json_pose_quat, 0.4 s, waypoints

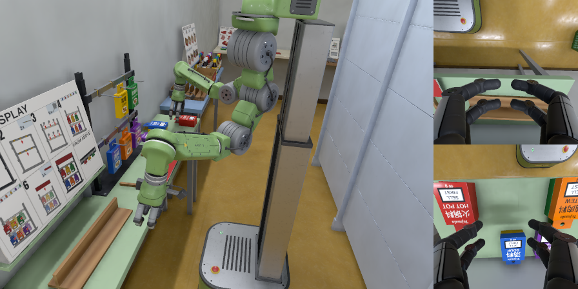R 464 -353 101, 11 2 -99, 0 100 2, 78, tips 19 -47 147, 18 47 147, -18 47 147, -18 -47 147. L 322 482 112, 17 0 -99, 0 100 0, 15, tips 18 15 130, 18 -15 131, -18 -15 131, -18 16 131. Base. Camera 75 1075 698, 9 -88 -47, -99 -14 6
{"right": {"position": [0.464, -0.353, 0.101], "rotation": [0.055, 0.000, 0.998, 0.008], "gripper": 0.078, "thumb": [0.019, -0.047, 0.147], "index": [0.018, 0.047, 0.147], "middle": [-0.018, 0.047, 0.147], "ring": [-0.018, -0.047, 0.147]}, "left": {"position": [0.322, 0.482, 0.112], "rotation": [0.086, 0.001, 0.996, 0.000], "gripper": 0.015, "thumb": [0.018, 0.015, 0.130], "index": [0.018, -0.015, 0.131], "middle": [-0.018, -0.015, 0.131], "ring": [-0.018, 0.016, 0.131]}, "base": [0.000, 0.000, 0.000]}

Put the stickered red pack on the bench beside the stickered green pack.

{"right": {"position": [0.436, -0.464, 0.081], "rotation": [-0.001, 0.001, 1.000, 0.002], "middle": [-0.018, 0.048, 0.147]}, "left": {"position": [0.322, 0.481, 0.112], "gripper": 0.014}}
